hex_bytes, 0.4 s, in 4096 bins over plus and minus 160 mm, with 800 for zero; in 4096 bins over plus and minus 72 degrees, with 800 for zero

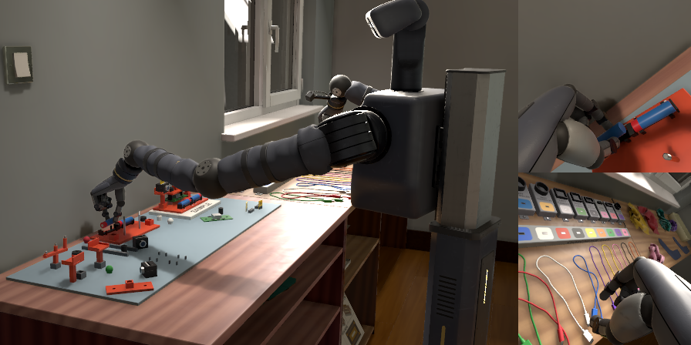R 243 340 2162, 8 100 4, -27 -1 96, 13, tips 15 27 124, 15 66 126, 7 44 74, -10 40 66, -22 39 60. L -409 497 1682, -1 100 -2, 91 0 -42, 3, tips 19 -34 124, 19 -59 125, 6 -45 63, -10 -43 56, -22 -42 51. Base. Camera 551, 0 21 98, 100 -2 0

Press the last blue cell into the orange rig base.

800800800800800800DFF8008008008008008008008008008008008008008008007ED7F47FA8097DB84CFFF800800800800800800800800800800800800800800800800800800
